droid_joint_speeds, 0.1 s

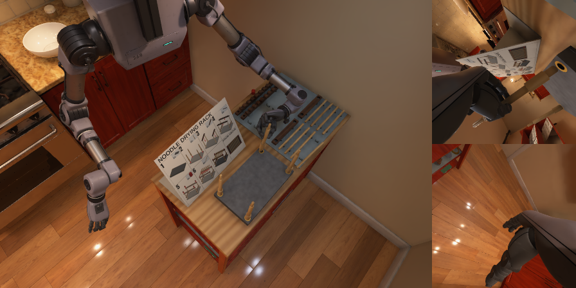R joints -17 23 97 -5 -69 0, 299 -495 46, -40 -46 -79, 91 -8 -41, 96, tips 15 -12 123, 26 105 124, 5 106 125, -16 106 122, -40 102 103. L joints 13 32 58 120 -101 166, 450 293 162, 68 -73 0, 73 68 0, 10, tips 15 -35 124, 22 -59 126, 5 -59 125, -12 -43 56, -28 -40 51. Torso joints 692. Base. Camera 865 -268 1204, -42 29 -86, 57 82 0

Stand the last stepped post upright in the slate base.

[0.01, 0.00, 0.00, 0.00, 0.00, 0.00, 0.00, 0.000, 0.000, 0.000, 0.000, 0.000, 0.000, 0.000, 0.000, 0.000, 0.000, 0.000, 0.000, 0.000, 0.000, 0.000, 0.12, -0.02, -0.25, -0.07, -0.11, -0.11, 1.00, 0.000, 0.000, 0.000, 0.000, 0.000, 0.000, 0.000, 0.000, 0.000, 0.000, 0.000, 0.000, 0.000, 0.000, 0.000, 0.000, 0.000, 0.000, 0.00]
